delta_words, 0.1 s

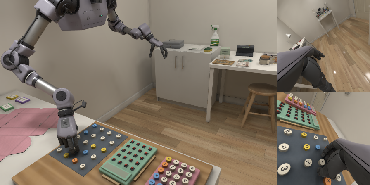R -316 551 678, 1 100 0, 25 0 -97, 33, tips 15 23 124, 23 71 125, 5 71 125, -11 40 67, -27 38 60. L 112 386 1453, 0 100 0, -92 0 40, 96, tips 15 12 123, 26 -105 124, 5 -106 125, -16 -106 122, -40 -102 103. Base. Camera 588, -3 42 91, 100 8 0

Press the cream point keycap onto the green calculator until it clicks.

R right 0 tipaway 0 close 2t500502500i500499500m500499500r500500500l500500499 L right 0 B500500500
